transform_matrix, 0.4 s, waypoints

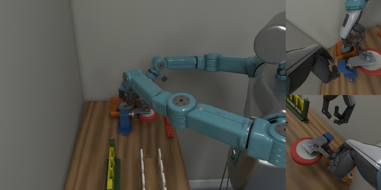R 604 -217 982, -9 7 -99, 85 52 -4, 2, tips 18 34 106, 18 58 109, 6 45 63. L 640 -87 1047, 0 0 -100, -75 66 0, 4, tips 17 -33 106, 18 -61 108, 6 -43 74. Base. Camera 245 847 1745, 27 -80 -54, -95 -32 0
right matrix: -0.516 0.851 -0.095 0.604 0.850 0.523 0.070 -0.217 0.109 -0.044 -0.993 0.982; gripper: 0.002; thumb: 0.018 0.034 0.106; index: 0.018 0.058 0.109; middle: 0.006 0.045 0.063
left matrix: -0.661 -0.750 -0.002 0.640 -0.750 0.661 0.002 -0.087 0.000 0.003 -1.000 1.047; gripper: 0.004; thumb: 0.017 -0.033 0.106; index: 0.018 -0.061 0.108; middle: 0.006 -0.043 0.074
base: 0.000 0.000 0.000

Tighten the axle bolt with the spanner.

right matrix: -0.518 0.850 -0.096 0.602 0.849 0.524 0.070 -0.214 0.110 -0.045 -0.993 0.982; gripper: 0.000; thumb: 0.018 0.038 0.103; index: 0.020 0.053 0.106; middle: 0.007 0.045 0.063
left matrix: -0.661 -0.750 -0.002 0.639 -0.750 0.661 0.001 -0.087 0.000 0.002 -1.000 1.048; thumb: 0.018 -0.033 0.106; middle: 0.006 -0.044 0.073
